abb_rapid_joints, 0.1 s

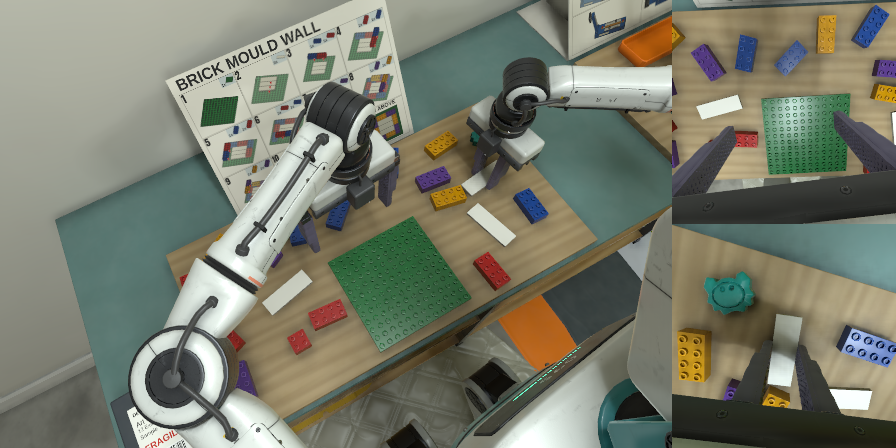R joints 85 55 -90 102 -93 87 -43, 461 -275 33, 0 0 -100, -100 -2 0, 31. L joints 104 15 -89 82 103 -96 67, 478 37 178, 0 0 -100, 0 -100 0, 128. Torso joints 321. Base. Camera 206 196 834, 39 -19 -90, -56 -83 -6
T_ROB_R: MoveAbsJ [85.1,54.7,-89.7,102.2,-93.5,87.2,-43.4], vmax, fine, tool0;
T_ROB_R: g_MoveTo 30.7;
T_ROB_L: MoveAbsJ [103.9,15.3,-89.0,81.8,102.7,-96.4,67.4], vmax, fine, tool0;
T_ROB_L: g_MoveTo 128.0;
Set_torso [320.8];
Set_base [0.0,0.0,0.0];

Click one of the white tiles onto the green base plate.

T_ROB_R: MoveAbsJ [84.8,54.8,-89.8,102.3,-93.8,86.8,-43.4], vmax, fine, tool0;
T_ROB_R: g_MoveTo 21.1;
T_ROB_L: MoveAbsJ [103.9,15.3,-89.0,81.7,102.7,-96.4,67.4], vmax, fine, tool0;
Set_base [-0.1,0.0,0.0];
